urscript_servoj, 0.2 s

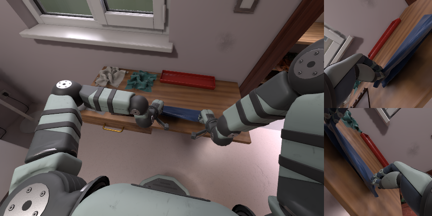R joints 133 -1 16 135 16 54 7, 461 -125 866, 27 5 -96, 95 13 27, 0, tips 13 35 105, 19 42 106, 5 40 106, -11 39 102. L joints 88 34 80 125 69 60 -16, 484 84 858, 28 -4 -96, -95 15 -28, 0, tips 12 -33 105, 18 -41 105, 4 -39 105, -11 -38 102. Torso joints 688. Base. Head 10 55. Camera 125 13 1411, 56 10 -82, 17 -98 0
servoj([2.3131, -0.0126, 0.2866, 2.3560, 0.2873, 0.9450, 0.1176]) # right
rq_move(255) # right
set_thumb([0.013, 0.035, 0.105]) # right
set_index([0.019, 0.042, 0.106]) # right
set_middle([0.005, 0.040, 0.106]) # right
set_ring([-0.011, 0.039, 0.102]) # right
servoj([1.5366, 0.5910, 1.3953, 2.1836, 1.2015, 1.0523, -0.2782]) # left
rq_move(255) # left
set_thumb([0.012, -0.033, 0.105]) # left
set_index([0.018, -0.041, 0.105]) # left
set_middle([0.004, -0.039, 0.105]) # left
set_ring([-0.011, -0.038, 0.102]) # left
set_torso([0.688])
set_base([0.000, 0.000, 0.0000])
set_head([0.1753, 0.9610])

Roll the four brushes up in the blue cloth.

servoj([2.2339, -0.0257, 0.2652, 2.3927, 0.2713, 1.0984, 0.0988]) # right
set_thumb([0.017, 0.065, 0.089]) # right
set_index([0.015, 0.023, 0.095]) # right
set_middle([0.004, 0.031, 0.100]) # right
servoj([1.5010, 0.6145, 1.3430, 2.2251, 1.0996, 1.1548, -0.3499]) # left
set_thumb([0.016, -0.064, 0.089]) # left
set_index([0.015, -0.023, 0.096]) # left
set_middle([0.004, -0.030, 0.100]) # left
set_base([0.000, 0.000, 0.0001])
